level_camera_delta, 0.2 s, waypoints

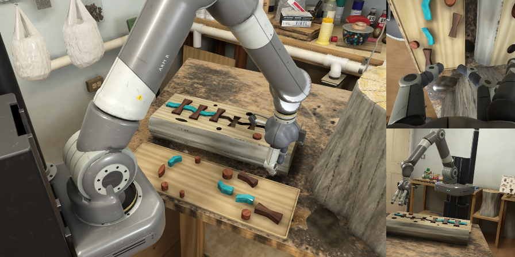R 259 645 744, 4 100 6, 57 -7 82, 32, tips 0 -29 176, 30 124 157, 0 26 178, -30 125 157. Base. Camera 794, 0 57 82, 100 0 0

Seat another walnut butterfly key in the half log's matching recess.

R485517446500501501501t500500500i500500500m500500500r500500500
